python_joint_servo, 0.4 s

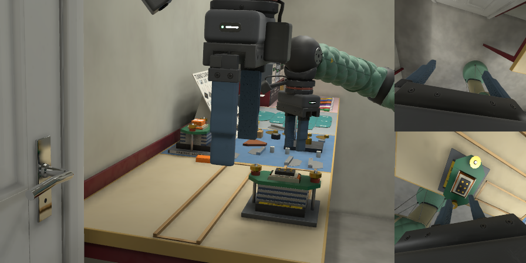R joints 109 57 -87 123 -71 100 29, 602 -236 171, 0 0 -100, 62 -79 0, 38. L joints -7 125 23 108 128 -91 28, 606 470 320, 0 0 -100, 0 -100 0, 110. Torso joints 478. Base. Camera 512 951 422, 26 -95 -19, -96 -28 4
right.servo_j([1.899, 0.999, -1.517, 2.147, -1.242, 1.740, 0.514])
right.gripper.move(0.038)
left.servo_j([-0.118, 2.186, 0.408, 1.880, 2.226, -1.596, 0.486])
left.gripper.move(0.110)
torso.move(0.478)
base.move(0.000, 0.000, 0.000)

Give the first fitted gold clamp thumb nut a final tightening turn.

right.servo_j([1.844, 0.969, -1.475, 2.080, -1.275, 1.770, -0.248])
left.servo_j([-0.117, 2.186, 0.408, 1.880, 2.226, -1.596, 0.486])
base.move(0.000, 0.000, 0.001)
